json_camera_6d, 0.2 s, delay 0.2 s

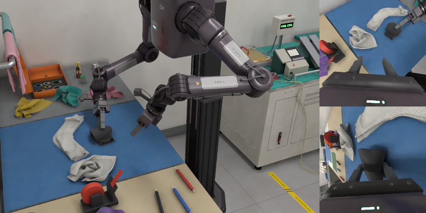R -278 101 1671, 8 96 -27, -37 28 88, 61. L -88 86 1379, -53 61 59, 35 -47 81, 59. Base. Camera 1744, -1 -86 -50
{"right": {"position": [-0.278, 0.101, 1.671], "rotation": [-0.924, -0.029, -0.381, -0.374, 0.279, 0.885], "gripper": 0.061}, "left": {"position": [-0.088, 0.086, 1.379], "rotation": [-0.773, -0.634, -0.035, 0.349, -0.471, 0.810], "gripper": 0.059}, "base": [0.000, 0.000, 0.000]}

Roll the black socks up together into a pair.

{"right": {"position": [-0.279, 0.111, 1.679], "rotation": [-0.924, -0.034, -0.381, -0.374, 0.288, 0.881], "gripper": 0.052}, "left": {"position": [-0.088, 0.087, 1.379], "rotation": [-0.773, -0.634, -0.036, 0.350, -0.472, 0.810], "gripper": 0.059}, "base": [0.000, 0.000, 0.000]}
